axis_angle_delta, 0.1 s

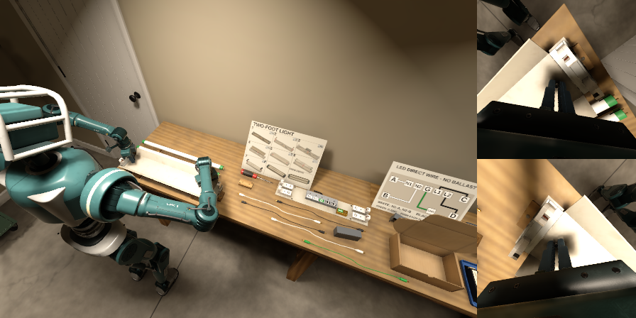R 397 -359 50, -1 -1 -100, -80 59 0, 8. L 394 151 53, -1 0 -100, 80 60 -1, 8. Base. Camera -146 -749 1050, 61 24 -76, 38 -92 1

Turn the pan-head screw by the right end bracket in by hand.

right rotation: 0.13 -0.22 0.97 0.3; gripper: 0.0
left position: 0.1 0.0 -0.1; rotation: 0.24 -0.12 0.96 0.3; gripper: 0.0
base: 0.0 0.0 0.0
